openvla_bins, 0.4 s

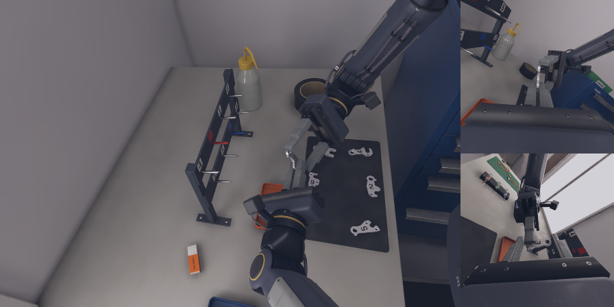R 141 4 581, -60 76 -26, -62 -64 -46, 58. L 138 28 588, 29 -74 60, 73 -24 -64, 4. Camera 631, -15 -61 -78

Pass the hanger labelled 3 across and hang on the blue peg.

128 128 128 129 127 128 185 128 128 128 128 128 128 1
